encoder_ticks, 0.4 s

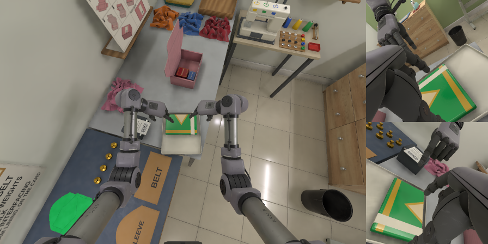R joints 21 -6 88 41 -95 -68, 519 -87 939, 4 18 -98, 19 96 19, 56, tips 15 -2 125, 25 95 126, 5 44 74, -11 40 66, -27 38 59. L joints 25 -3 83 47 -104 -79, 507 104 939, -1 -19 -98, 7 98 -19, 59, tips 15 3 124, 25 -97 126, 5 -44 75, -11 -40 66, -27 -37 60. Torso joints 567. Base. Head 0 69. Camera 216 0 1654, 36 0 -93, 0 -100 0
2286,1981,3055,2514,968,1270,56,15,-2,125,25,95,126,5,44,74,-11,40,66,-27,38,59,2333,2015,2989,2587,861,1151,59,15,3,124,25,-97,126,5,-44,75,-11,-40,66,-27,-37,60,567,0,0,2048,2048,2831

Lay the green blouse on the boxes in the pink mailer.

2319,1940,2925,2474,1041,1206,58,15,-4,124,25,96,125,5,43,74,-11,40,67,-27,38,60,2387,1977,2826,2535,901,1041,58,15,3,125,25,-96,126,5,-44,75,-11,-40,67,-27,-38,60,567,0,0,2048,2047,2830
